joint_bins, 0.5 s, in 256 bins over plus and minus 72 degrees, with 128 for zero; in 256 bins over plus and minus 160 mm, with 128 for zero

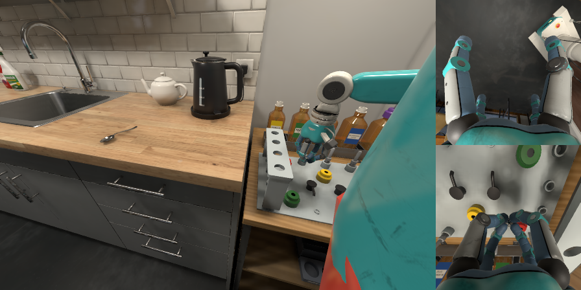R joints -32 59 12 115 58 -82 22, 195 -541 113, 0 0 -100, 96 -27 0, 10, tips 0 -9 122, 11 0 121, 0 14 121, -12 0 121. L joints 66 59 -59 89 -96 92 -48, 507 315 291, 0 0 -100, 0 -100 0, 126, tips 0 73 123, 73 0 123, 0 -73 123, -73 0 123. Torso joints 560. Base. Head -47 33. Camera 136 -65 415, 57 -61 -54, -73 -68 0

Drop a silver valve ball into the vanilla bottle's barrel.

154 143 129 99 145 117 113 0 128 128 128 128 128 128 128 128 128 128 128 128 128 128 128 128 128 128 128 255 128 128 128 128 128 128 128 128 128 128 128 128 128 128 128 128 128 128
